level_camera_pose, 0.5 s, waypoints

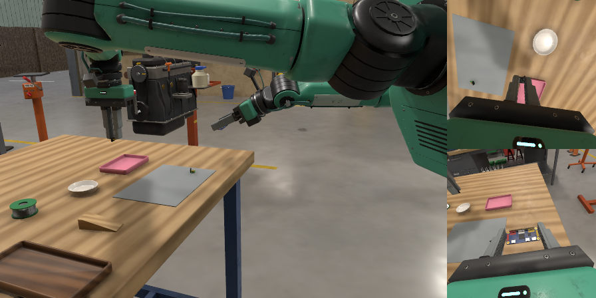R -16 235 1028, -85 46 28, 30 -2 95, 64. L -281 223 882, 0 100 -1, -96 0 29, 13. Camera 354, -1 29 96, 100 2 0
R496559507415546528530498595064 L430556471500600499404500529013

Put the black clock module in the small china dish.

R496559507415546528530498595054 L412570459500600499404501529000
